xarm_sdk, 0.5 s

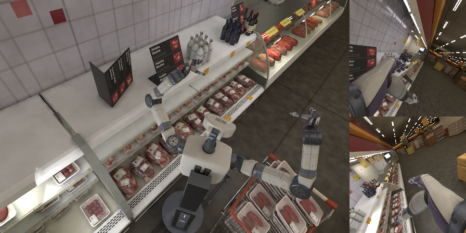R 260 -413 492, 82 42 -38, 49 -87 10, 96, tips 15 -12 123, 21 106 124, 4 106 125, -13 107 122, -28 104 102. L 442 178 483, 47 -83 -30, -88 -41 -26, 89, tips 15 5 124, 21 -98 125, 4 -99 125, -13 -100 122, -28 -100 105. Base. Camera -630 98 1235, 63 13 -77, 29 -95 8
right.set_servo_cartesian([259.9, -412.9, 491.8, 165.9, -66.8, 42.3])
right.set_gripper_position(850)
right.move_thumb(14.9, -12.0, 123.1)
right.move_index(21.1, 105.6, 124.2)
right.move_middle(3.9, 106.3, 125.3)
right.move_ring(-12.5, 106.7, 121.6)
right.move_little(-28.1, 104.4, 102.2)
left.set_servo_cartesian([442.5, 178.2, 482.9, -139.1, -66.8, -103.7])
left.set_gripper_position(786)
left.move_thumb(15.2, 5.5, 124.1)
left.move_index(21.0, -97.5, 125.4)
left.move_middle(4.0, -99.2, 125.4)
left.move_ring(-12.5, -99.6, 121.8)
left.move_little(-28.3, -99.7, 104.8)
base.move(0.0, 0.0, 0.0)

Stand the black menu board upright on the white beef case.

right.set_servo_cartesian([258.3, -410.9, 492.3, 165.7, -66.8, 42.5])
left.set_servo_cartesian([450.7, 290.5, 468.0, -148.4, -63.5, -83.3])
left.set_gripper_position(396)
left.move_thumb(15.2, -18.1, 124.5)
left.move_index(21.0, -73.6, 125.3)
left.move_middle(4.1, -76.1, 125.4)
left.move_ring(-12.5, -76.4, 121.7)
left.move_little(-27.2, -78.6, 109.3)
